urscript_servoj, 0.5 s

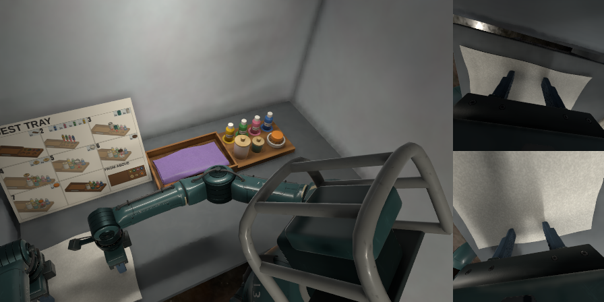R joints 76 -8 -82 54 73 -89 1, 506 87 20, 0 0 -100, 87 -49 0, 56. L joints 87 30 -101 57 -85 78 -93, 599 251 21, 0 0 -100, 87 -49 0, 56. Torso joints 334. Base. Camera 115 249 903, 31 -59 -74, -83 -55 8
servoj([1.3218, -0.1359, -1.4392, 0.9502, 1.2754, -1.5569, 0.0098]) # right
rq_move(125) # right
servoj([1.5125, 0.5198, -1.7596, 0.9886, -1.4880, 1.3631, -1.6213]) # left
rq_move(125) # left
set_torso([0.334])
set_base([0.000, 0.000, 0.0000])

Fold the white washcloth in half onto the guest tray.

servoj([1.3090, -0.1419, -1.4444, 0.9338, 1.2675, -1.5440, 0.0007]) # right
servoj([1.4961, 0.5113, -1.7610, 0.9707, -1.4907, 1.3500, -1.6294]) # left
set_base([0.000, 0.000, -0.0001])
